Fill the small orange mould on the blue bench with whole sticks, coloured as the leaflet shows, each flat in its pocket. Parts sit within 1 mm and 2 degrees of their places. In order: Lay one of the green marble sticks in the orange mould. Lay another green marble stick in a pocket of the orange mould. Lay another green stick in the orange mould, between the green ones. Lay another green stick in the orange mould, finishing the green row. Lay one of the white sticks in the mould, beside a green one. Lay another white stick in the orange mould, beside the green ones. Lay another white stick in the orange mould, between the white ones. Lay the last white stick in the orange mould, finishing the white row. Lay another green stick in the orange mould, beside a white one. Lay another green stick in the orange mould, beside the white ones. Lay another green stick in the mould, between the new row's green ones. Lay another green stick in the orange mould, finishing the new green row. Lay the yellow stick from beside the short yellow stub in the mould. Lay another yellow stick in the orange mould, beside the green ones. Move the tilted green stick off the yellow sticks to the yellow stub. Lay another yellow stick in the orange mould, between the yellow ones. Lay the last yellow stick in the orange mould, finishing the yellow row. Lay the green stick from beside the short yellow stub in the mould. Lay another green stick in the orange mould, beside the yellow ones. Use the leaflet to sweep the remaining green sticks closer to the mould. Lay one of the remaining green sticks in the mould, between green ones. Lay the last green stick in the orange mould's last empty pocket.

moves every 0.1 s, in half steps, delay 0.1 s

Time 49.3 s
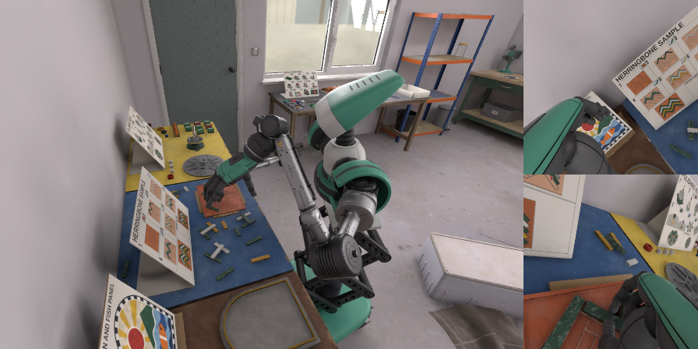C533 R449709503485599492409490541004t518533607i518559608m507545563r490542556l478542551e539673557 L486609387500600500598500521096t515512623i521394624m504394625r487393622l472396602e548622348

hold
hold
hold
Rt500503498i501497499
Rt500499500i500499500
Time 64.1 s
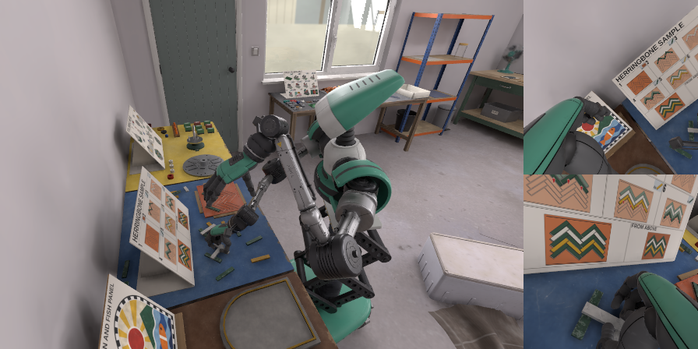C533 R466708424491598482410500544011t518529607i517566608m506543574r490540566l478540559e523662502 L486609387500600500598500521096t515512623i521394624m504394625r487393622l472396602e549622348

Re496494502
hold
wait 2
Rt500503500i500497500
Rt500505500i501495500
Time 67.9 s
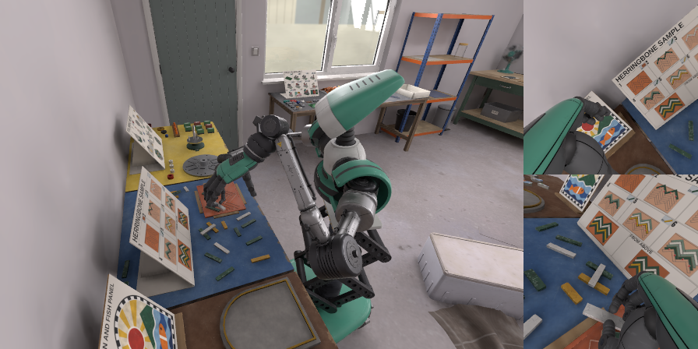C533 R458700486520594474444489418003t517533607i518558608m507545563r490543555l478542551e529651566 L486609387500600500598500521096t515512623i521394624m504394625r487393622l472396602e549622348

R495524546495468498500
R498528522497482499500
R501524506
hold
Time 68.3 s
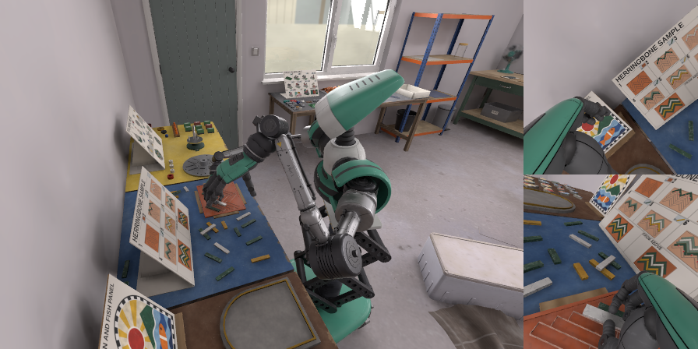C533 R458704492525594475458487410003t517533607i518558608m507545563r490543555l478542551e528653563 L486609387500600500598500521096t515512623i521394624m504394625r487393622l472396602e549622348

Rt501507497i501494497
hold
hold
R497502495496500484500
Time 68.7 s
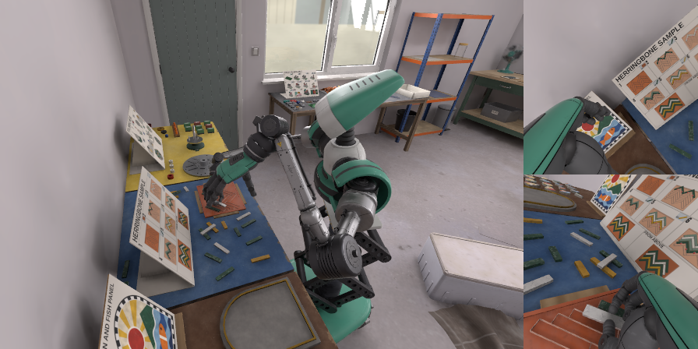C533 R458705492525594475458487410002t518533607i518557608m507545563r490543555l478542551e528654563 L486609387500600500598500521096t515512623i521394624m504394625r487393622l472396602e549622348

R493506488490498462500
R492508486489498463500
R495508491
R497506495
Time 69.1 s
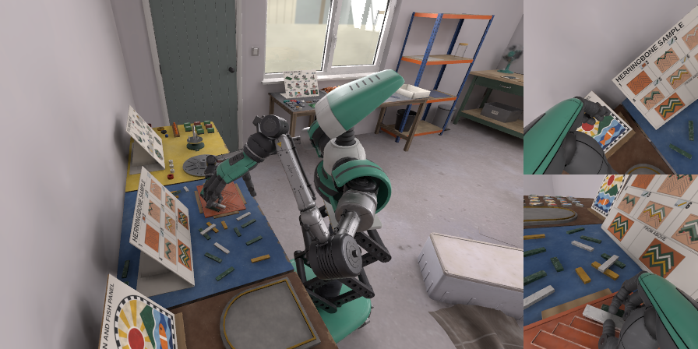C533 R457706490543585470456491410002t518533607i518557608m507545563r490543555l478542551e522655553 L485609387500600500598500521096t515512623i521394624m504394625r487393622l472396602e548622348

R500506496
R500508496502500499500
R498510496
R496508497501500502500
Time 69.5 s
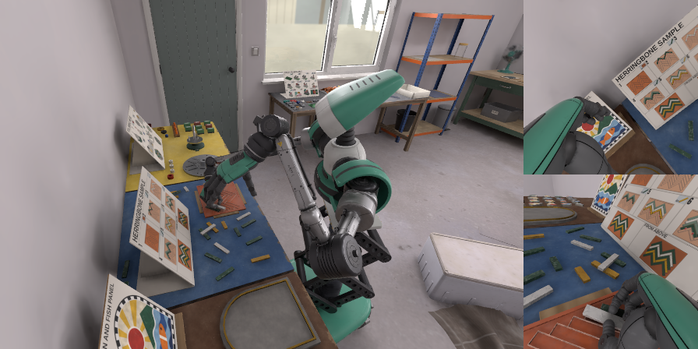C533 R457708489544585470456491410002t518533607i518557608m507545563r490543555l478542551e522655551 L486609387500600500598500521096t515512623i521394624m504394625r487393622l472396602e549622348

R496506502
R498502505502500504500
R498502505503500505500
R498502505
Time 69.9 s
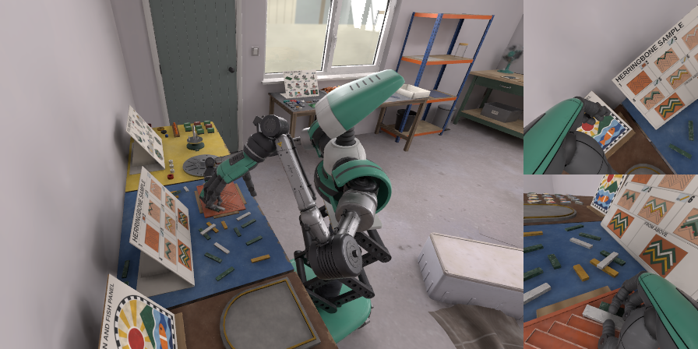C533 R457709489542586471457491410003t518533607i518558608m507545563r490543555l478542551e522655551 L486609387500600500598500521096t515512623i521394624m504394625r487393622l472396602e549622348

hold
hold
Rt500505498i501494497
Rt500502499i500497499
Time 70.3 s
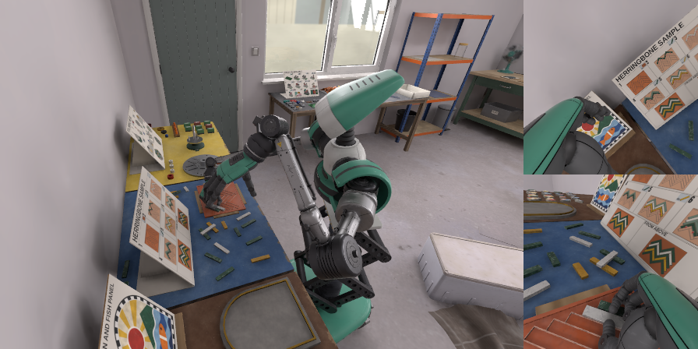C533 R456709490541587472457491410003t518533607i518558608m507545563r490543555l478542551e522655551 L486609387500600500598500521096t515512623i521394624m504394625r487393622l472396602e549622348

Rt500499500i500501500
hold
Rt500498500i500502500
Rt500497500i499503500
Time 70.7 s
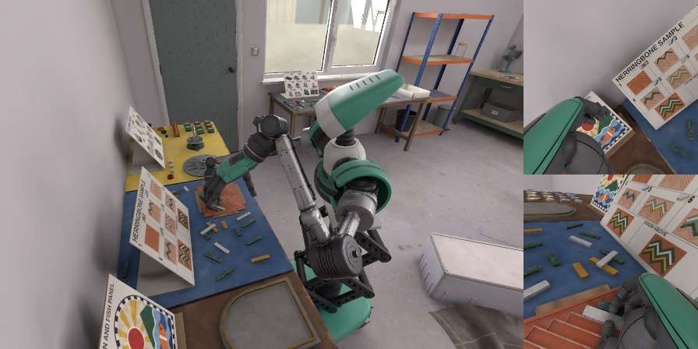C533 R456709490541587472457491410004t517532607i518559608m507545563r490543555l478542551e522655551 L486609387500600500598500521096t515512623i521394624m504394625r487393622l472396602e549622348

Rt500496500i499505500
Ri499508500m500499505r500498504l500498504
Rt500499500i499507500m500500506l500499503
Ri499505500m500500506r500498507l501498506
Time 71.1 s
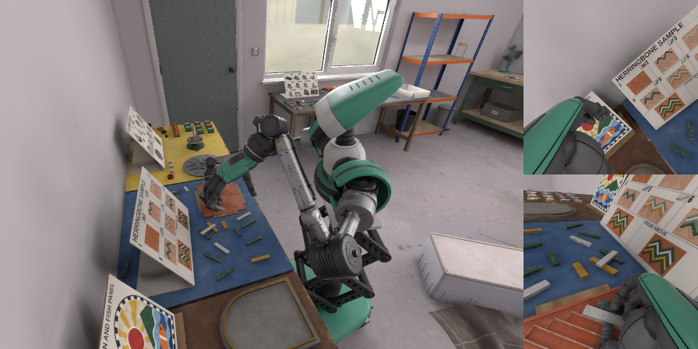C533 R456709490541587472457491410010t517528607i518565608m507544566r490542558l478541553e522655551 L486609387500600500598500521096t515512623i521394624m504394625r487393622l472396602e549622348

Rm500500506r500500504l501500503
Rm500499505r500500502l500500503
Rr500500502l500500502
hold
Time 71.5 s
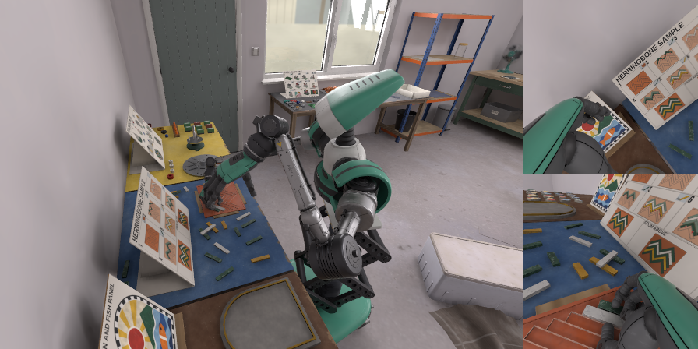C533 R456709490541587472457491410011t517529607i517568608m506543573r490541563l478540557e522655551 L486609387500600500598500521096t515512623i521394624m504394625r487393622l472396602e549622348

Ri500499500r500500502
Rr500500502l501500501
R501482497501498502500
R505458493501492502500i500498501
R514452481504474507500i500498500r500499501l500499501
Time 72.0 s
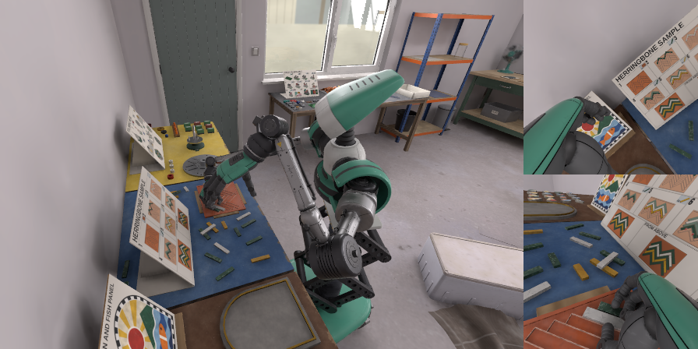C533 R457705489541587473459491409011t517529607i517566608m507543574r490541565l479540559e522654552 L486609387500600500598500521096t515512623i521394624m504394625r487393622l472396602e549622348

R529464466508452510500e474472469
R537480455509440513500e470474453
R539492454509436516500e473480446
R539498454507436517500
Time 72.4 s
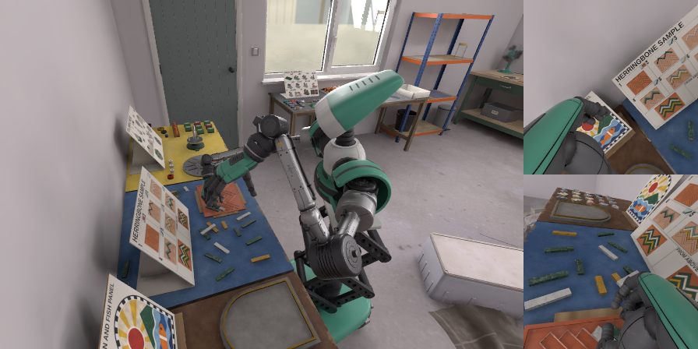C533 R463701482539592493496494400010t517529607i517565608m507543574r490540566l478539560e517649544 L486609387500600500598500521096t515512623i521394624m504394625r487393622l472396602e548623348

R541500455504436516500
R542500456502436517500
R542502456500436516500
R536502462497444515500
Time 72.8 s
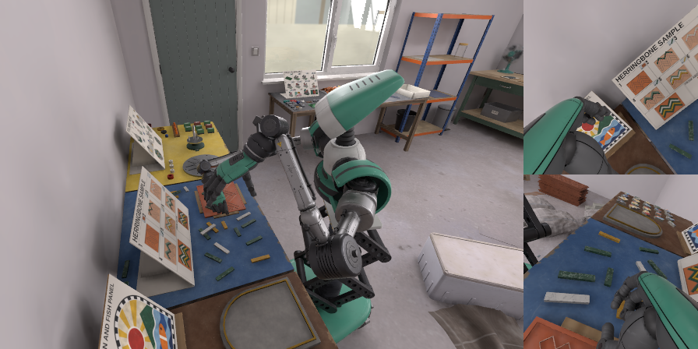C533 R471701474526596510542498409010t517529607i517565608m507543574r490540566l478539560e514648534 L486609387500600500598500521096t515512623i521394624m504394625r487393622l472396602e548622348

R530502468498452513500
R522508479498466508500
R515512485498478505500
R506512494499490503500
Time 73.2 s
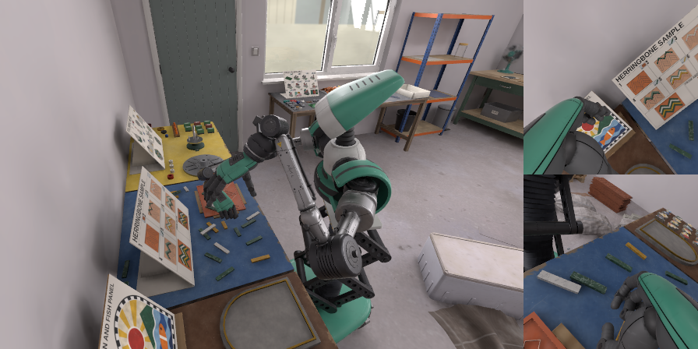C533 R476703469516598514564500423010t517529607i517565608m507543574r490540566l478539560e514648529 L486609387500600500598500521096t515512623i521394624m504394625r487393622l472396602e548622348

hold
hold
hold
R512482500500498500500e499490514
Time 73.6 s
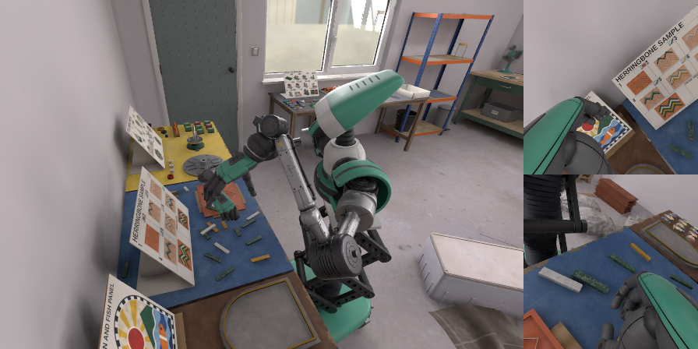C533 R476704469516598514565500424010t517529607i517565608m507543574r490540566l478539560e514649529 L486609387500600500598500521096t515512623i521394624m504394625r487393622l472396602e548622348

R523468501e500488530
R544478501500494500500e506500540
R558504502499492498500e511516542
R549520503499492498500
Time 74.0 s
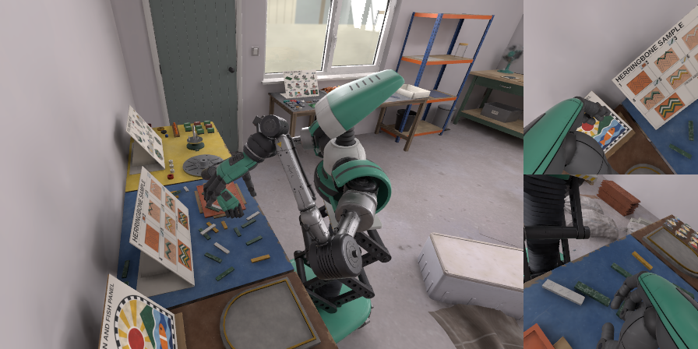C533 R482700469515598515568501426010t517529607i517565608m507543574r490540566l478539560e514647534 L486609387500600500598500521096t515512623i521394624m504394625r487393622l472396602e548622348

R527522503
R510516501
R504506500
hold
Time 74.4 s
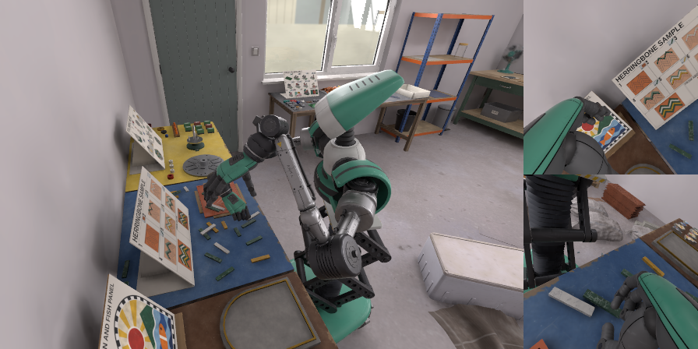C533 R487704469515598515570500428010t517529607i517565608m507543574r490540566l478539560e516651538 L486609387500600500598500521096t515512623i521394624m504394625r487393622l472396602e548623348

hold
R523506517
R545514532
R554522541
R550522537500500500500
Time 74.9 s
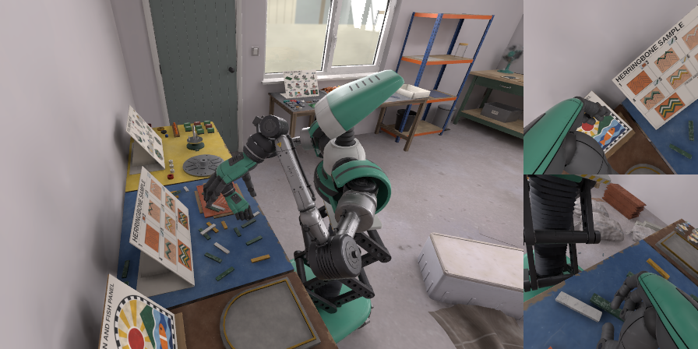C533 R493705473515598515570500428010t517529607i517565608m507543574r490540566l478539560e519653546 L486609387500600501598500521096t515512623i521394624m504394625r487393622l472396602e548623348

R534522525
R518520513
R506516503
R503510501
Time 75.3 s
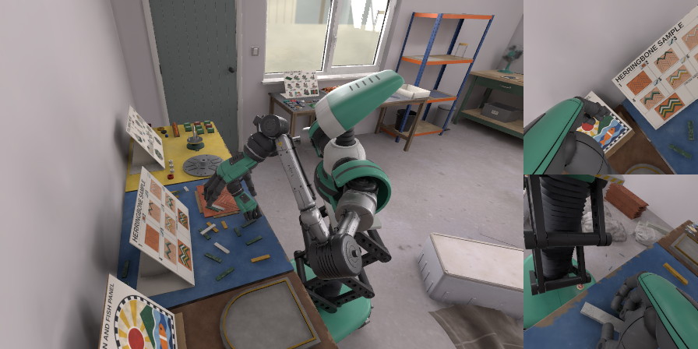C533 R500710478515598515570500428010t517529607i517565608m507543574r490540566l478539560e522655551 L486609387500600500598500521096t515512623i521394624m504394625r487393622l472396602e548623348

R500504500
hold
hold
hold
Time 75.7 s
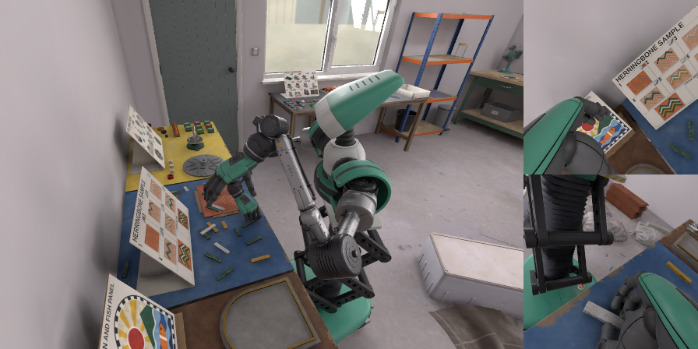C533 R500711478515598515570500428010t517529607i517565608m507543574r490540566l478539560e522656551 L486609387500600500598500521096t515512623i521394624m504394625r487393622l472396602e548623348

Rt500504500i501495500
hold
Ri501495500
Rt500502499i500495500
Rt500502499i500495500
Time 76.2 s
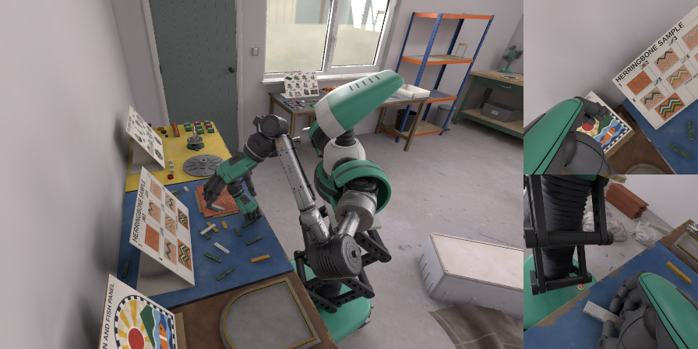C533 R500711478515598515570500428003t517533607i518559608m507543574r490540566l478539560e522656551 L486609387500600500598500521096t515512623i521394624m504394625r487393622l472396602e548623348

Rt500501500i499500500
Rt500501499i500498499r500500499l501500499
Rt501503497i501496497m500500498r500500497l501500498
Rt501504497i501495497m500500497l501500497
Rt500505498i501493497m500500497r500500497
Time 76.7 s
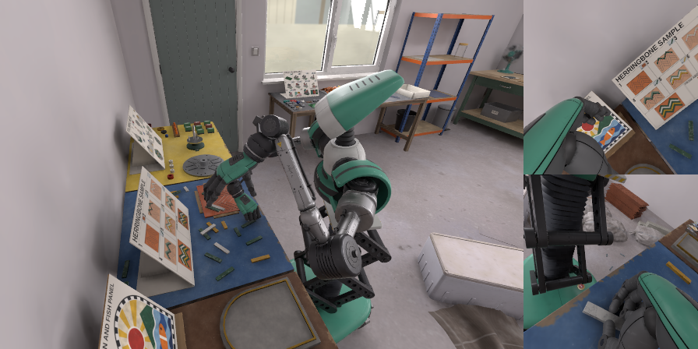C533 R499711478515598515570500428003t518533606i518559608m507543573r490540565l479539559e522655551 L486609387500600500598500521096t515512623i521394624m504394625r487393622l472396602e548623348

Rm500500497r500500497l501500497
Rm500500497r500500497
Rm500500497r500500497l501501498
Rm500500497r500501497l500500498
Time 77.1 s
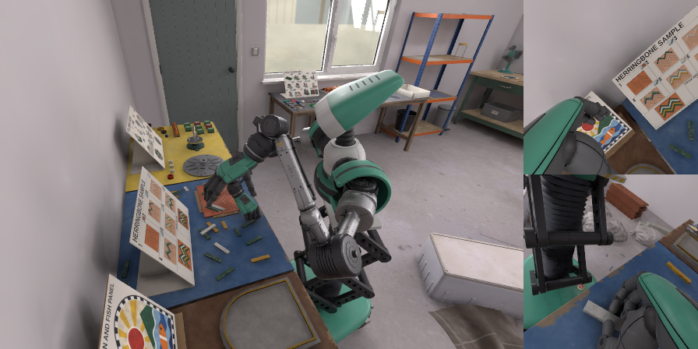C533 R500711478515598515570500428003t518533607i518558608m507543569r490540561l479539555e522655551 L486609387500600500598500521096t515512623i521394624m504394625r487393622l472396602e548623348

hold
Rm500500497r500501497l500500498
hold
R500496500
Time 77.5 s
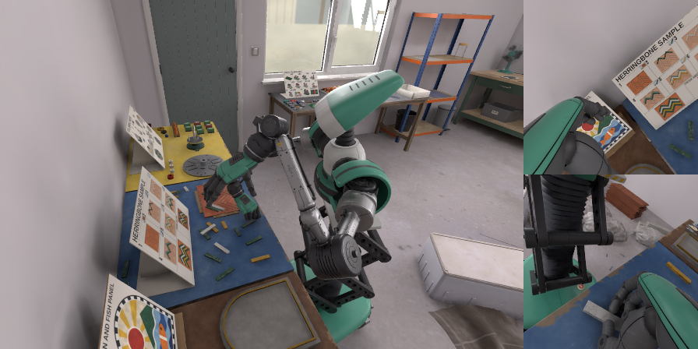C533 R500711478515598515570500428003t518533607i518558608m507543566r490541558l479539553e522655551 L486609387500600500598500521096t515512623i521394624m504394625r487393622l472396602e548623348

R500490500m500501498r500501499l500501499
R496478502500502500500e497486506
R494462506500504500500e497478511
R473456522499518498500t500506497m500501499r499501499l500501499
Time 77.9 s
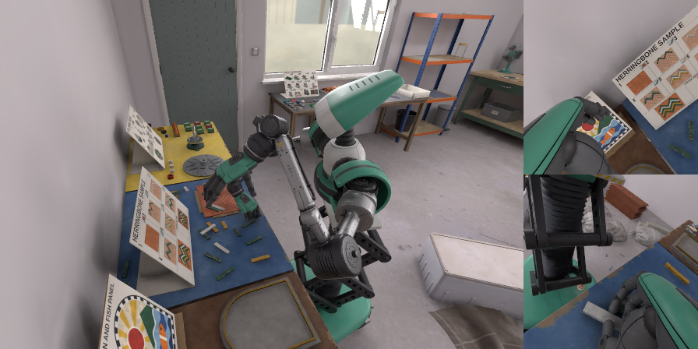C533 R499708478515598515569500428003t518533607i518558608m507544563r490542557l479540552e521653552 L486609387500600500598500521096t515512623i521394624m504394625r487393622l472396602e548622348

R444460544499536494500
R421474564498552492500
R414484568496556493500
R412492569496556493500
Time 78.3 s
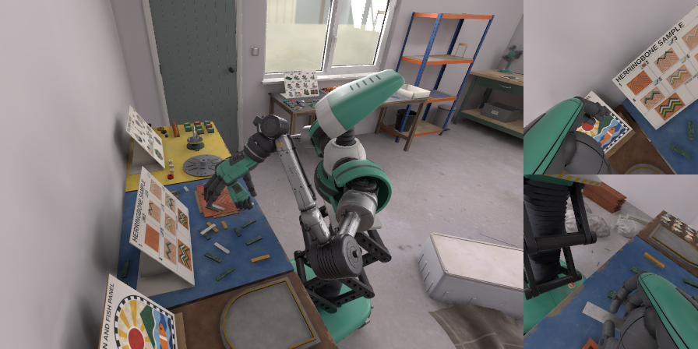C533 R487701487522597508547497412004t517533607i518558608m507545562r490542556l478541551e524650559 L486609387500600500598500521096t515512623i521394624m504394625r487393622l472396602e549622348

R414494568496556493500
R415496569494556494500e505490518
R416496567494556494500
R415498569494556494500
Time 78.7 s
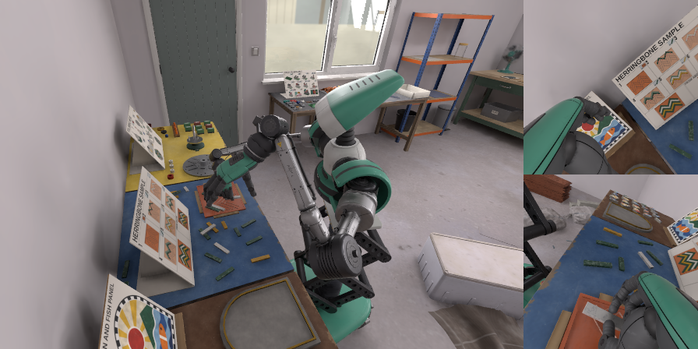C533 R472700499528596497513493401004t517533607i518558608m507545562r490542556l478541551e525649561 L486609387500600500598500521096t515512623i521394624m504394625r487393622l472396602e549622348

R417500569494556497500
R424506562494550497500
R437512551495542498500
R457520533496528500500
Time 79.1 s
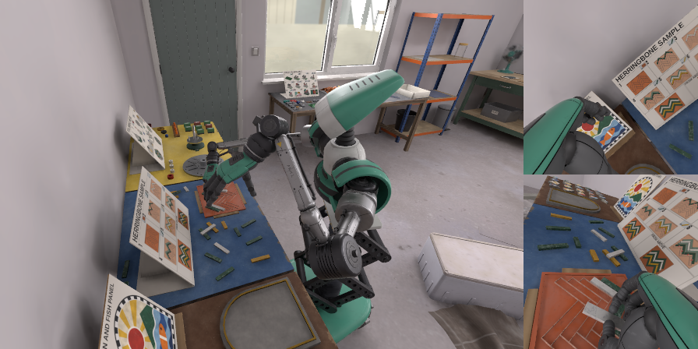C533 R455700512528594481474489404004t517533607i518558608m507545562r490542556l478541551e525649562 L486609387500600500598500521096t515512623i521394624m504394625r487393622l472396602e548622348

R479528516498514501500
R494524501501504502500
R499512498
hold
